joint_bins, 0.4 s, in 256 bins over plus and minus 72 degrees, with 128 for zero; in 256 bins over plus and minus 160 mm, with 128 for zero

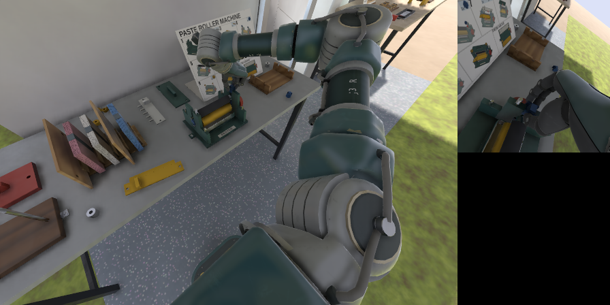R joints 113 61 -121 96 -117 94 -53, 550 -424 143, 14 -4 -99, -1 -100 4, 16, tips 15 31 124, 24 63 125, 6 63 125, -10 43 56, -22 42 51. Torso joints 636. Base. Head -39 57. Camera 106 -47 546, 42 -35 -84, -63 -77 0

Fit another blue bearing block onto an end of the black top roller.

125 128 127 128 127 126 130 8 127 119 131 128 133 129 129 133 130 128 127 128 128 128 128 128 128 128 128 128 128
